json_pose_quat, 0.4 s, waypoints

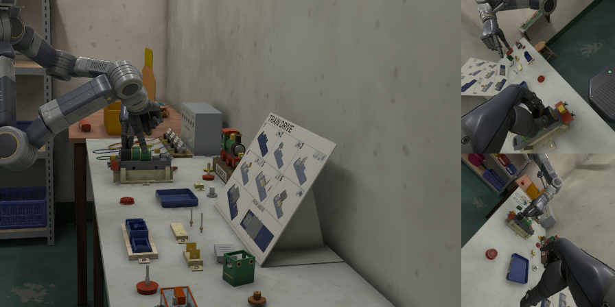R 471 -217 201, 30 14 -94, 21 96 21, 72, tips 15 -12 123, 15 106 124, 6 43 74, -10 40 67, -21 39 60. L 451 99 128, 0 0 -100, 3 100 0, 9, tips 22 -35 123, 25 -61 126, 5 -57 124, -9 -41 57, -22 -41 51. Base. Camera 269 -1730 517, 27 94 -22, 96 -27 5
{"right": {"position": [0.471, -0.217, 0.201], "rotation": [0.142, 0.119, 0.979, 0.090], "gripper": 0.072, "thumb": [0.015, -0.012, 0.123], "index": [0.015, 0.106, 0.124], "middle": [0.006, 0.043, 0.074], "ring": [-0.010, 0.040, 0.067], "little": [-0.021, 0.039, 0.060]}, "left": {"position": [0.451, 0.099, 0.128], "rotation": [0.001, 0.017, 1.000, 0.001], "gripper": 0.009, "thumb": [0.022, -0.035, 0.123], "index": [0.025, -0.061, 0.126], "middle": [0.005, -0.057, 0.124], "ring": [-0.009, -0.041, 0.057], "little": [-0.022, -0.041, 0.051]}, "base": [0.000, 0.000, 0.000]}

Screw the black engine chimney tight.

{"right": {"gripper": 0.071, "index": [0.016, 0.106, 0.124], "ring": [-0.010, 0.040, 0.066]}, "left": {"position": [0.449, 0.099, 0.128], "rotation": [-0.001, 0.017, 1.000, 0.001], "gripper": 0.021, "thumb": [0.021, -0.027, 0.124], "index": [0.023, -0.068, 0.126], "middle": [0.005, -0.065, 0.124], "ring": [-0.009, -0.041, 0.059], "little": [-0.021, -0.040, 0.053]}}
